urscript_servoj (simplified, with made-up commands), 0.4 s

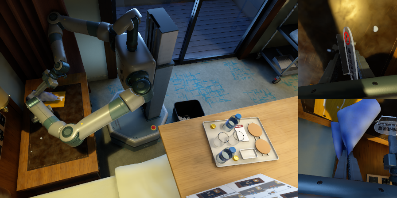R joints 92 40 -112 127 20 -70 98, 671 -135 662, 80 15 -57, -19 98 0, 4. L joints 76 15 -90 79 77 -83 -10, 658 32 513, 0 0 -100, 96 26 0, 41. Torso joints 407. Base. Camera 345 797 1769, -28 -49 -83, -92 37 9
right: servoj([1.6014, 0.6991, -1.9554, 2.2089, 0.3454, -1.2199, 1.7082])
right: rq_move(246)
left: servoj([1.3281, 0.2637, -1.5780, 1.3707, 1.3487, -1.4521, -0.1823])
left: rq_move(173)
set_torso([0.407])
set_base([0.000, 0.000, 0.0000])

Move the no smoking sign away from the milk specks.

right: servoj([1.6010, 0.6989, -1.9555, 2.2092, 0.3447, -1.2208, 1.7084])
right: rq_move(253)
left: servoj([1.3672, 0.3392, -1.5769, 1.5779, 1.3714, -1.4956, -0.1024])
left: rq_move(189)
set_base([0.000, 0.000, -0.0002])
